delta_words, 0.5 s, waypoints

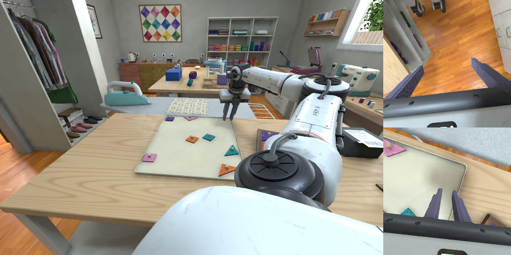R 189 354 718, -2 94 33, 100 0 8, 26. L -459 56 -101, 0 100 0, -37 0 -93, 128. Base. Head -68 30. Camera 418, 0 50 87, 100 0 0

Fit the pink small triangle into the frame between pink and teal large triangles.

R left 183 down 9 away 93 tipaway 15 cw 15 L right 0 B500500500
